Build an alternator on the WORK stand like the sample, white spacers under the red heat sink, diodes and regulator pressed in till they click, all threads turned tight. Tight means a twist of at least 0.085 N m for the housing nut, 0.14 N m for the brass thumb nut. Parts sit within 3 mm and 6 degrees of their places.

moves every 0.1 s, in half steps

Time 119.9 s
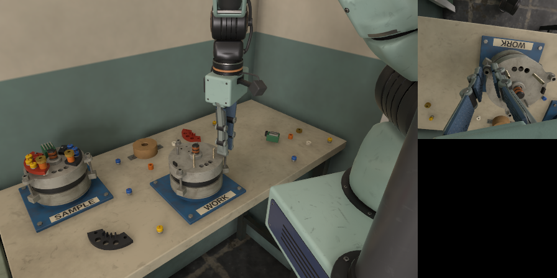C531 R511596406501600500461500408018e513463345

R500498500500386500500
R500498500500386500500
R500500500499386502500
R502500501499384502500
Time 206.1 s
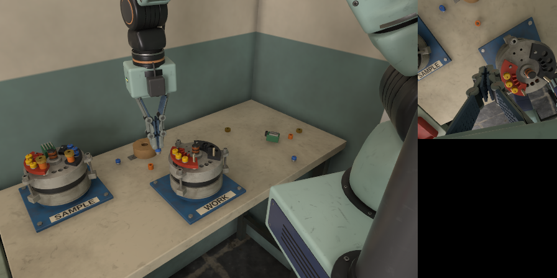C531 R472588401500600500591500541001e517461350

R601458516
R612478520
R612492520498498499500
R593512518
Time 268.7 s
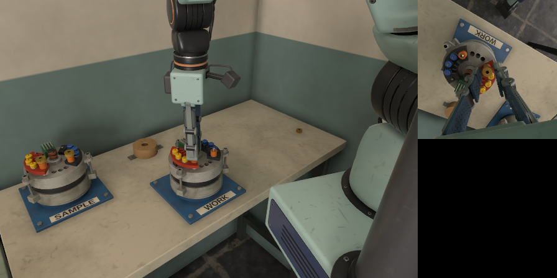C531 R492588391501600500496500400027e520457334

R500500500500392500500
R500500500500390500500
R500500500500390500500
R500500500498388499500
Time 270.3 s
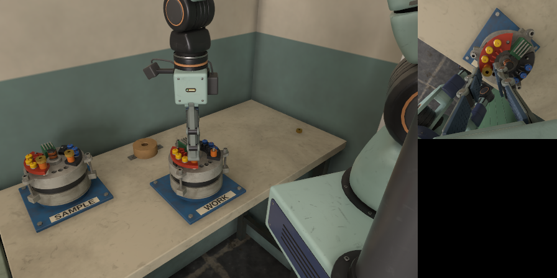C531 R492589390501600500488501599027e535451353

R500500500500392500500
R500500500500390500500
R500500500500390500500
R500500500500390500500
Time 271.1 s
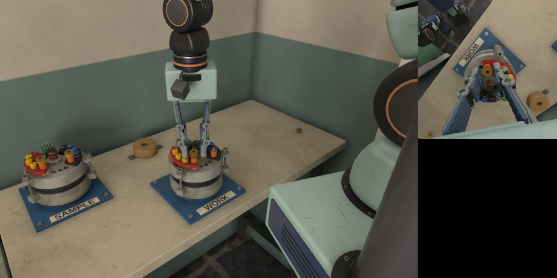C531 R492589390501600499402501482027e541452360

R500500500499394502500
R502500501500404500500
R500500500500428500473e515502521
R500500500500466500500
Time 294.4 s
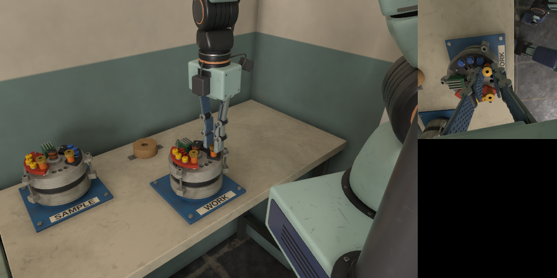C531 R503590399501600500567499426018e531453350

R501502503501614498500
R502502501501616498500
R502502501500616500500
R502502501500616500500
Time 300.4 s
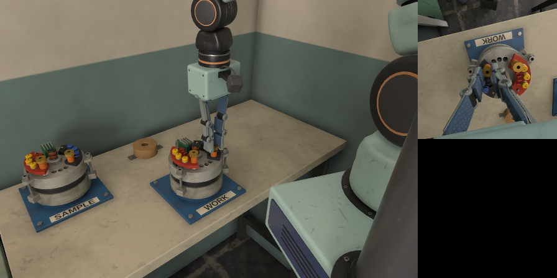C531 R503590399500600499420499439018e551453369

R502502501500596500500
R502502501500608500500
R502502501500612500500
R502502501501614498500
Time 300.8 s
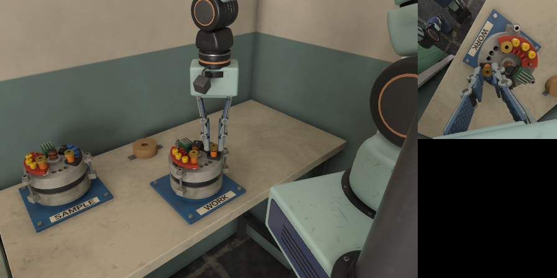C531 R503590399500600499401500514018e549452366

R502502501501612498500
R502502501502612501500
R502502501501612498500
R502502501501612498500
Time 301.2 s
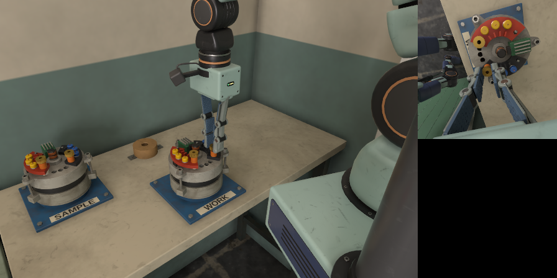C531 R503590399500600499444501583018e545452363

R502502501501612498500
R502502501500612500500
R502502501500612500500
R502502501501612498500e477500481
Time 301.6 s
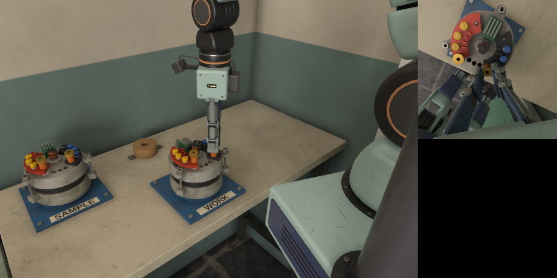C531 R503590399500600499524501597018e542451360

R502502501501610498500
R502502501501612498500
R502502501501612498500
R502500501501612498500
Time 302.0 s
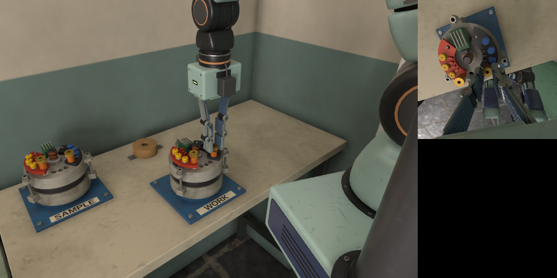C531 R503590399500600499588500548018e538451356

R502500501501614498500
R502500501501610498500
R502500501501610498500
R500500500501612498500e474506477
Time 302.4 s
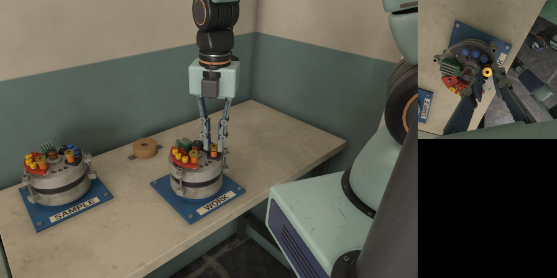C531 R503590399500600500594500466018e535452353

R500500500501612498500
R500500500501610498500
R501500503500610500500
R501500503500612500500
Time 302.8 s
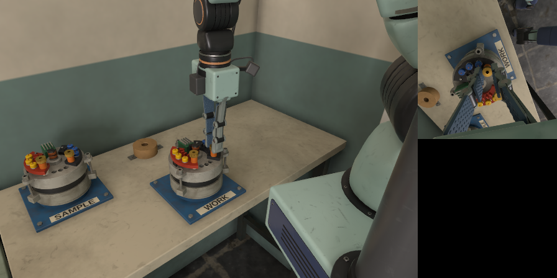C531 R503590400500600500539500408018e530453349

R499500502501612498500
R499500502501612498500e468512473
R499500502500612500500
R500500500500612500500e461518468
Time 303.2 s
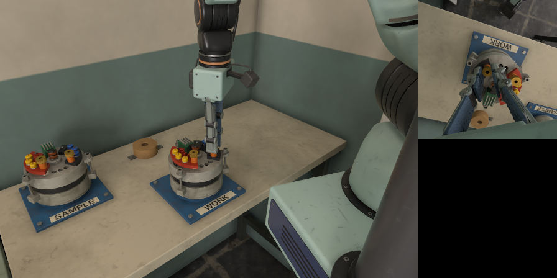C531 R503590400501600500458500409018e524455344

R500500500500612500500
R500500500501610498500
R500500500501602498500e456528465
R500500500500586500500e443540455
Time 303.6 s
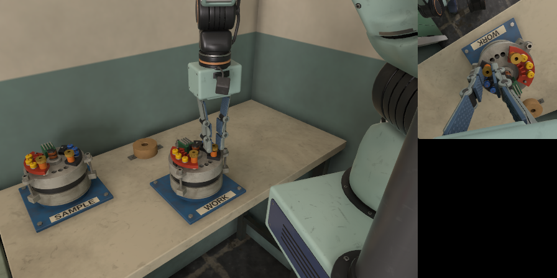C531 R503590400501600500406501465018e515460337

R499500502500552500500
hold
hold
hold
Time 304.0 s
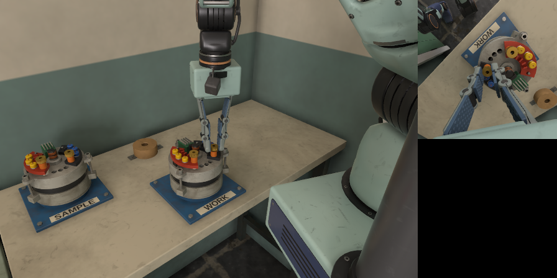C531 R504590400501600500402501481018e510464333

R499500502501498498510
R499500502501498498508
hold
hold
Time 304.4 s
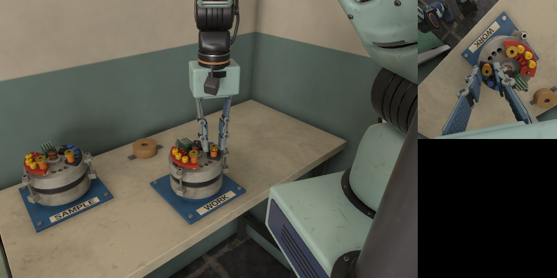C531 R503590400501600500402501480027e510464332

R501500498500480500500e493506493
R501500498500444500500e498502499
R500500500500414500500
R502500501500400500500
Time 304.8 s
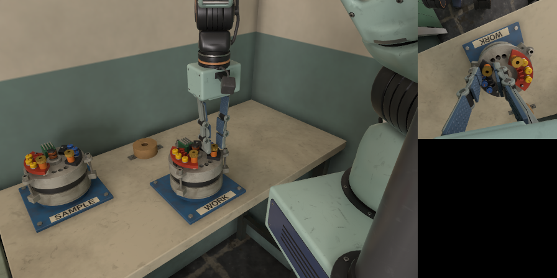C531 R503590400501600500421501438027e511463333

R500500500500392500500e546468536
R499500497500390500500
R500500500500388500500
R500500500498388499500
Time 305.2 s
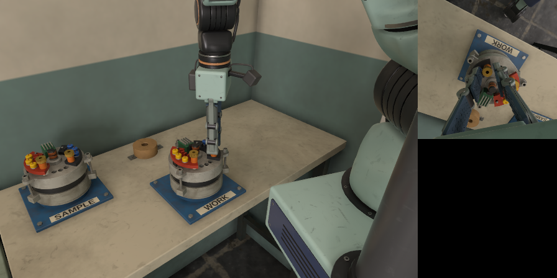C531 R503591400501600501492501400027e520457340

R500500500498390499500
R500498500500388500500
R500498500499388502500
R500500500499390502500
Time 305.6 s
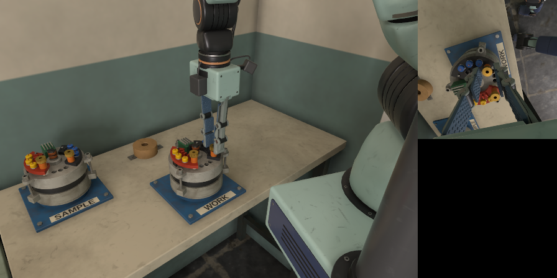C531 R503590400501600500568499427027e527454346

R501500503500390500500
R500500500500390500500
R501500498500388500500
R500500500500388500500
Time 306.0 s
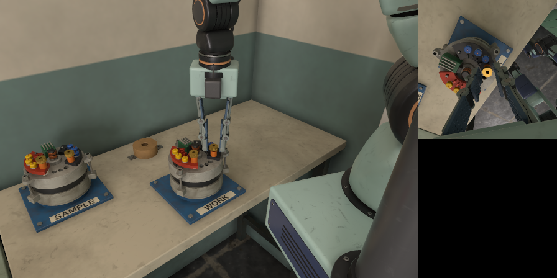C531 R503591400501600500600499501027e532452351

R500500500498390499500
R500500500498388499500e512498515
R500500500500388500500
R500500500500388500500
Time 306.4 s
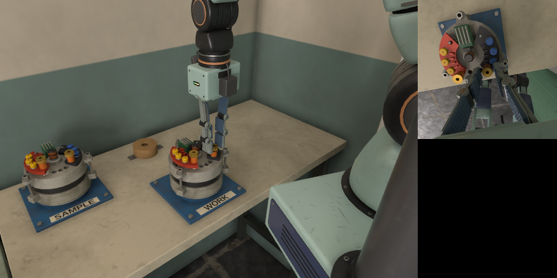C531 R503591399501600500566500575027e536452354

R500500500500390500500
R500500500500390500500
R500500500500390500500
R500500500498390499500
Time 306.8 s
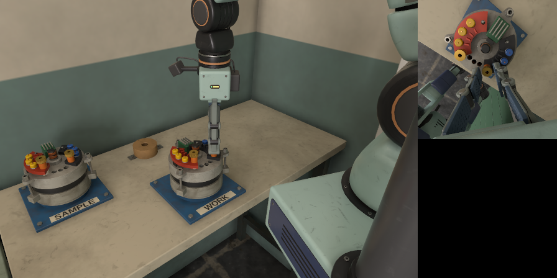C531 R503591399501600500490500599027e540451358

R500500500498388499500
R500500500499390502500
R500500500499390502500
R500500500500388500500
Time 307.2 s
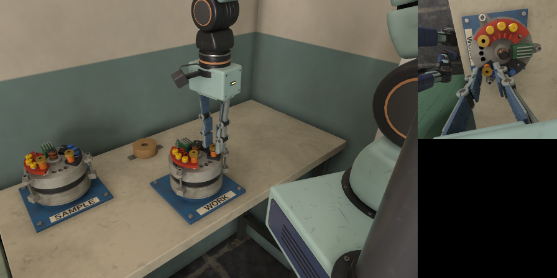C531 R503590399500600499420501559027e543451361

R500500500500390500500
R500500500500388500500e513500510
R502500501500390500500
R500500500500388500500
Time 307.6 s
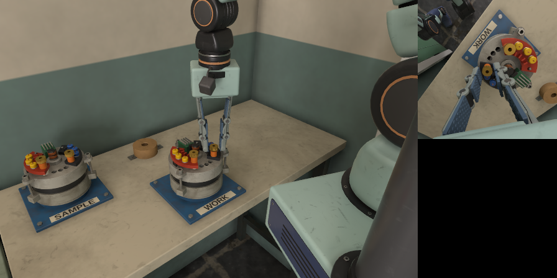C531 R503590399500600499402500481027e546452364

R500500500500392500500
R500500500500402500500
R501502498500428500473e521504520
R500502500500466500500
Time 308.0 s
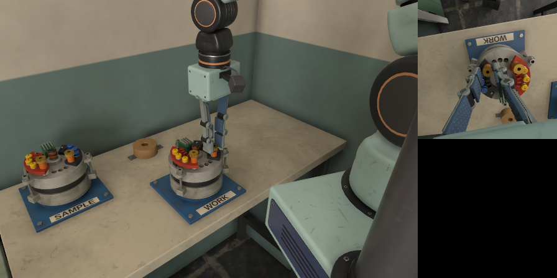C531 R503591399500600499431500428020e550452368

hold
R501500503500500500500
hold
hold
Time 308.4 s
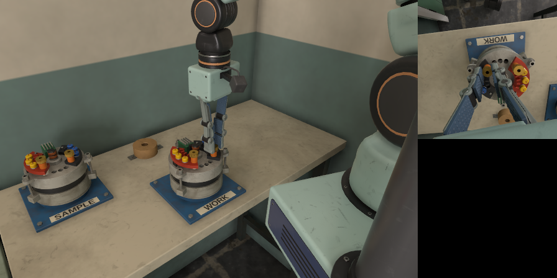C531 R503591399500600499432499427019e551453369

R501500503500522500500e503500502
R501500503500556500500
R501500503500586500500
R501500503500604500500
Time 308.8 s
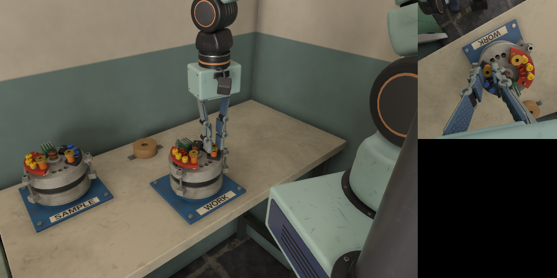C531 R503591399500600499407500464019e550452368

R501500503500614500500
R501500503500614500500
R501500503502614501500
R501500503503614499500
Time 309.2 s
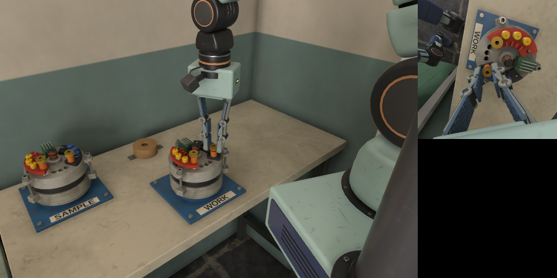C531 R503591399500600499410500545019e547452365

R501500503501614498500
R501500503500614500500
R502500501500614500500
R502500501501614498500
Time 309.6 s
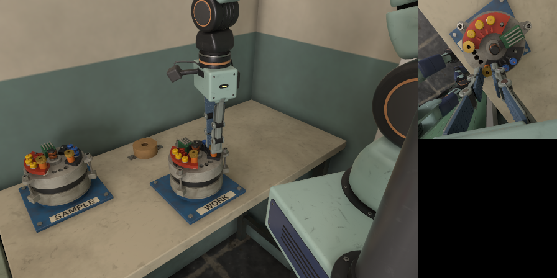C531 R503591399500600499474501596018e543452361

R502500501501612498500
R502500501500612500500
R502500501500612500500
R502500501501614498500e478500479
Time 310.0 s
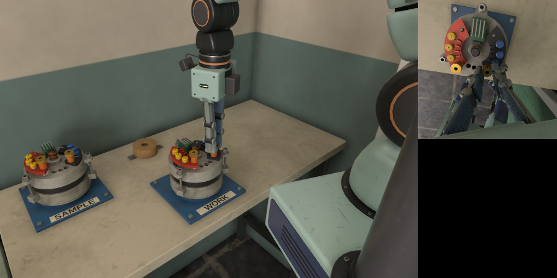C531 R503591399500600499554501584018e540452359

R502500501501614498500
R502500501501610498500
R502500501501610498500
R502500501501614498500
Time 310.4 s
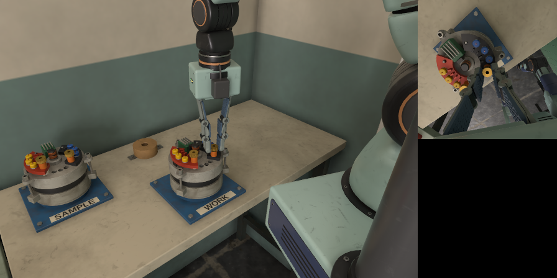C531 R503591399501600499599500517018e536452355

R502500501501612498500
R500500500501612498500e474504477
R500500500501612498500
R500500500501612498500
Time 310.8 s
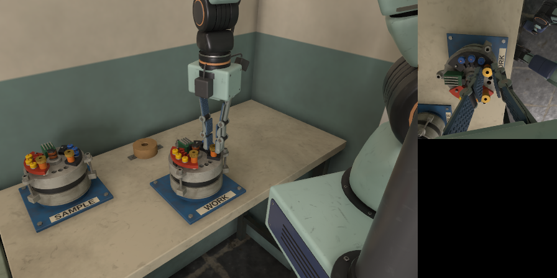C531 R503591400501600499578499438018e531453351

R500500500501612498500
R500500500501612498500
R499500502501610498500
R499500502500610500500e469512474
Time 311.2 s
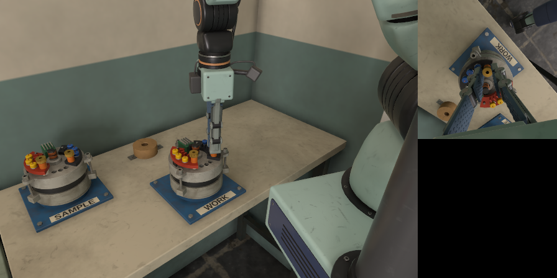C531 R503591400501600500507500400018e526454347

R499500502500610500500
R500500500501612498500
R500500500501614498500e460520466
R499500502501614498500
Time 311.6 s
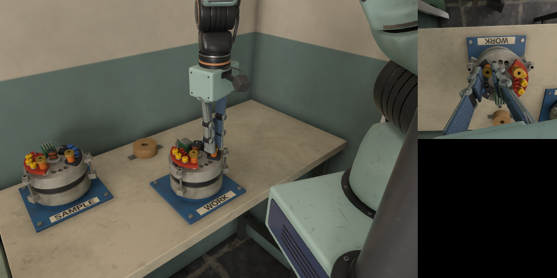C531 R503591400501600500431500428018e519458340

R499500502501606498500
R500500500501598498500e448536456
R500500500503572499500e444542453
R499500502503534499500
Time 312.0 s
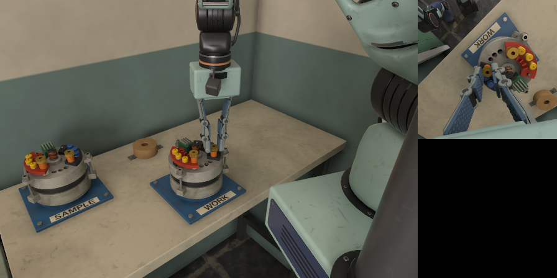C531 R504591400501600500402501482018e509464332

hold
hold
R499500502500498500510
R499500502500498500508
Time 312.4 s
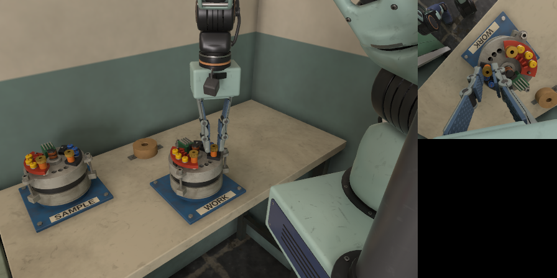C531 R503591400501600500401501483022e508465332

hold
R501500498
R501500498501492498500
R501500498500462500500
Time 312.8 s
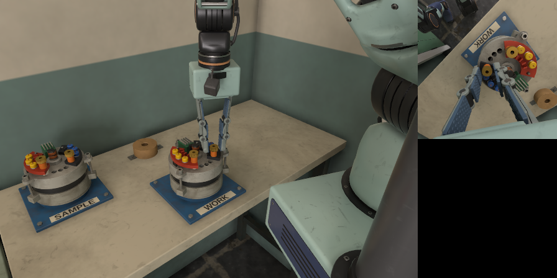C531 R503591400501600501403501477027e508465331

R500500500500428500500
R502498501500402500500
R500500500500390500500
R500500500500388500500
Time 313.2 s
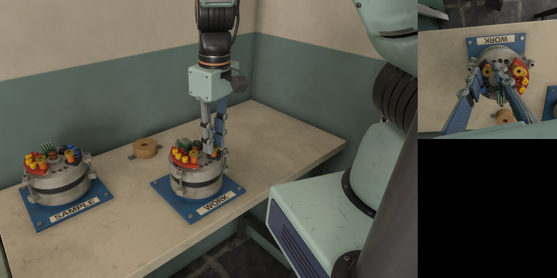C531 R503591400501600500443501418027e515460337

R500500500500388500500
R500500500498388499500
R502500501498386499500
R500498500500386500500e528488522
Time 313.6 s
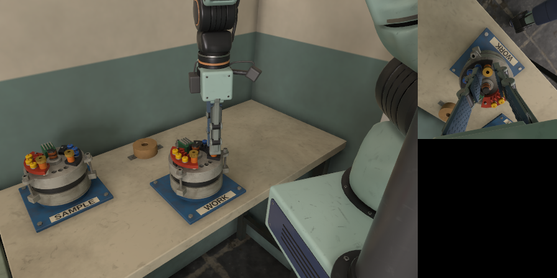C531 R503591400501600500524500403027e523456344

R500498500500388500500
R501500498500386500500
R500500500499386502500
R500500500499388502500
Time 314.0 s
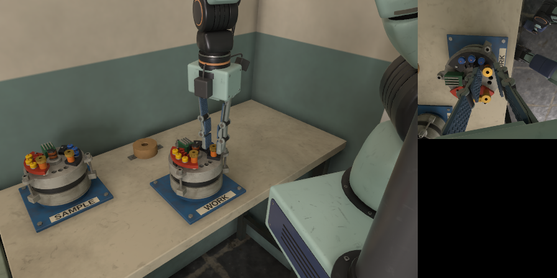C531 R503591400501600500589500454027e529453348

R500500500500386500500
R500500500500386500500
R500500500498386499500
R500500500498386499500
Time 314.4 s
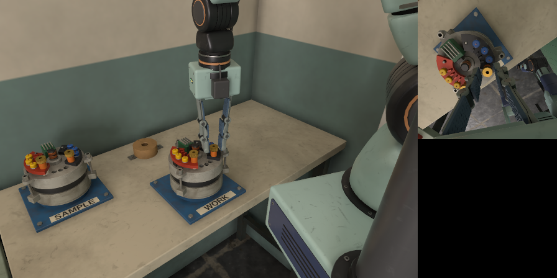C531 R503591400501600499593499536027e534452353

R500500500500388500500
R500500500500388500500
R500500500500388500500e514500511
R500500500500386500500
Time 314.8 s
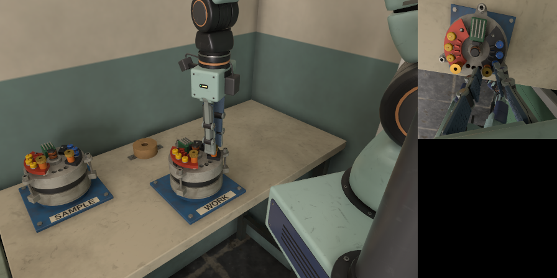C531 R503591400501600500534500594027e537452356

R500500500500386500500
R502500501500386500500
R500500500498388499500
R500500500498386499500
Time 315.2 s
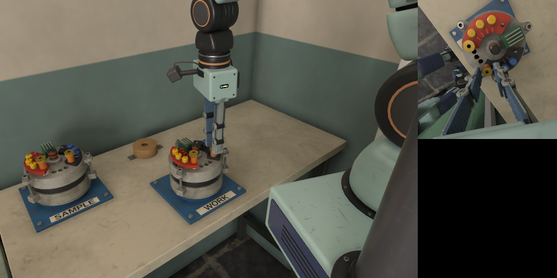C531 R503591399501600499452501588027e541452359

R500500500500388500500
R500500500499396502500
R500500500500412500473
R500500500500446500500
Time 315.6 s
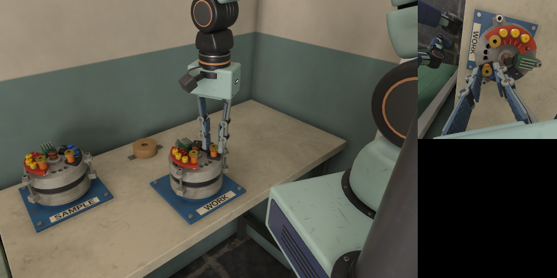C531 R503591399500600500406501535022e545452363

R500500500500480500500
R500500500
hold
hold
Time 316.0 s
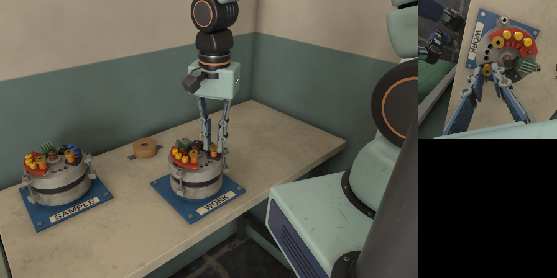C531 R503591399500600499405500532019e545452363

R500500500500508500500
R500500500500538500500
R500500500500572500500
R500502500500594500500e482498484
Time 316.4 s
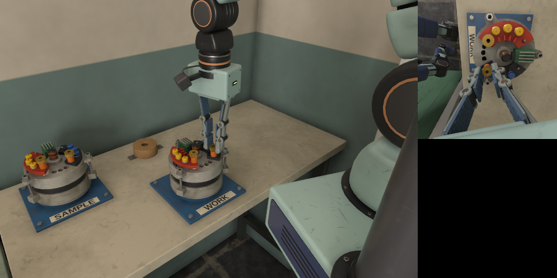C531 R503591399500600499423501564018e544452362

R500502500500606500500
R500502500500610500500
R500502500500612500500
R499500502500610500500
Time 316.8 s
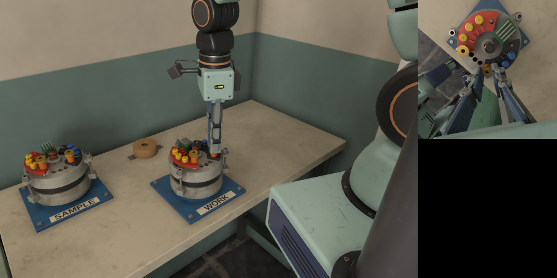C531 R503591399500600499494501600018e540452359

R499500502500610500500
R499500502501612498500
R499500502501612498500e476502478
R499500502502610501500
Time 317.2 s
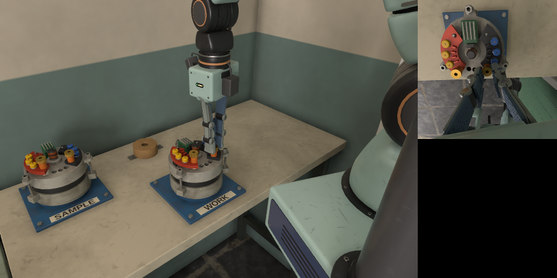C531 R503591399501600499569500572018e536452355

R499500502502612501500
R499500502503612499500
R499500502501610498500
R501500503500612500500
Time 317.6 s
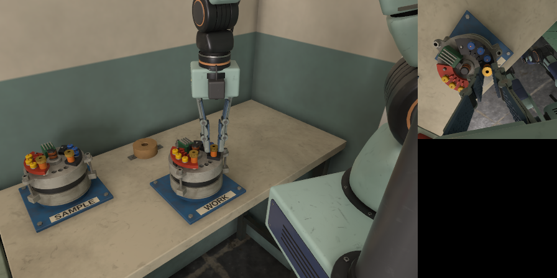C531 R503591399501600499600499497018e533453352

R501500503500612500500e473506479
R501500503501610498500
R501500503501610498500
R501500503501610498500
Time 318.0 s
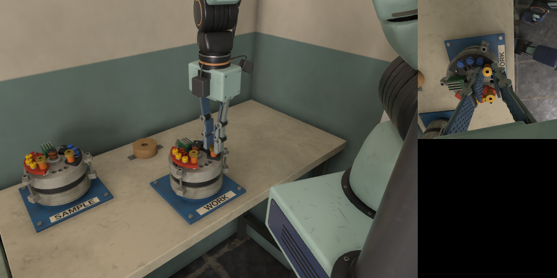C531 R503591399500600499565499424018e527454347

R501500503501612498500
R502500501501612498500
R502500501501610498500
R502500501501612498500e462520467
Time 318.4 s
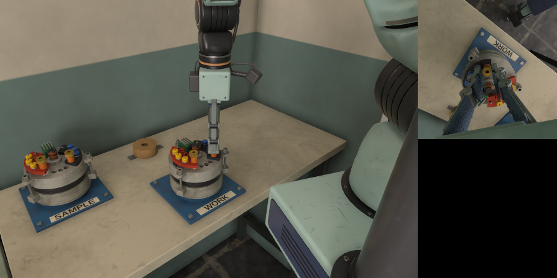C531 R503591400500600500489500401018e522456342

R502500501501612498500
R502500501501612498500
R500500500501610498500
R500500500500604500500
